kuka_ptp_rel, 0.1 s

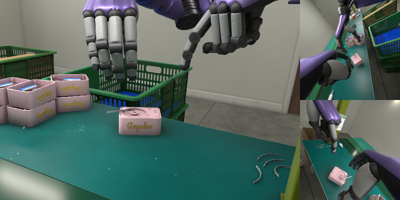R joints 70 26 -47 76 -96 85 148, 847 -163 923, -10 3 -99, 29 96 0, 131, tips 26 3 218, 37 160 220, 7 160 220, -22 161 213, -49 164 188. L joints 68 19 -62 123 39 -105 63, 633 6 944, 0 0 -100, -95 30 0, 0, tips 57 -136 165, 50 -192 212, 9 -70 112, -17 -66 102, -39 -66 95. Torso joints 401. Camera 1042 542 1075, -33 -88 -33, -94 34 4

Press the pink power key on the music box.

END
